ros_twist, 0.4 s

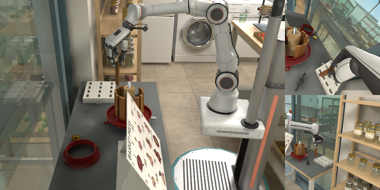R 656 -5 222, 0 -3 -100, 80 60 -1, 0, tips 21 51 177, 23 79 178, 9 64 90, -14 60 80, -31 60 72. Base. Camera 388 1469 870, 7 -87 -49, -99 -10 2

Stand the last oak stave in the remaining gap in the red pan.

twist: {linear: {x: -0.192, y: 0.127, z: 0.011}, angular: {x: 0.01, y: -0.02, z: 0.56}}
gripper: {position: 0.000}
thumb: {thumb_x: 0.000, thumb_y: 0.000, thumb_z: 0.000}
index: {index_x: 0.000, index_y: 0.000, index_z: 0.000}
middle: {middle_x: 0.000, middle_y: 0.000, middle_z: 0.000}
ring: {ring_x: 0.000, ring_y: 0.000, ring_z: 0.000}
little: {little_x: 0.000, little_y: 0.000, little_z: 0.000}
cmd_vel: {linear: {x: 0.000, y: 0.000}, angular: {z: 0.000}}
